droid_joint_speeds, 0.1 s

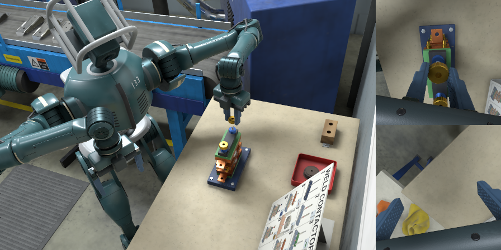R joints 127 42 -99 107 -59 97 -115, 385 -158 276, 0 0 -100, 0 100 0, 110. L joints 114 67 -93 123 -72 101 161, 353 268 200, 0 0 -100, 97 24 0, 28. Torso joints 365. Base. Camera 1063 -327 1076, -62 37 -69, 59 80 -11

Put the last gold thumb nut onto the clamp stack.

[-0.01, 0.00, 0.00, -0.01, 0.00, 0.00, -0.01, 0.00, -0.07, -0.01, -0.03, 0.00, -0.08, -0.07, 0.00, 1.00, 0.000, 0.000, 0.000, 0.00]
